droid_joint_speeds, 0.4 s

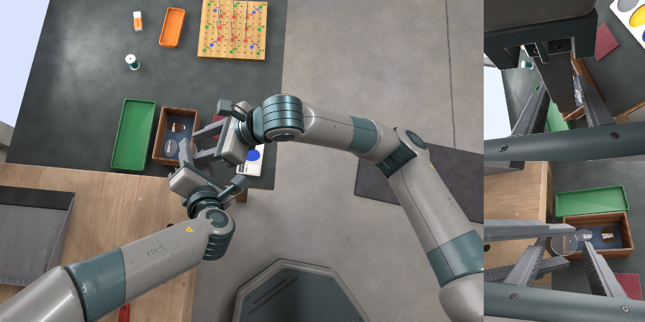R joints 52 29 -41 109 -117 78 21, 674 -48 145, 39 60 -70, 65 -71 -25, 57. L joints 113 9 -128 117 34 -60 -118, 672 -42 144, 76 -23 -62, -65 -36 -67, 43. Torso joints 654. Camera 438 -23 875, 20 -13 -97, -56 -83 0

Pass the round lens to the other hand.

[0.00, -0.01, -0.01, -0.01, -0.01, -0.01, 0.00, 0.56, 0.00, 0.00, 0.00, 0.00, 0.00, 0.00, 0.00, 0.70, 0.000]
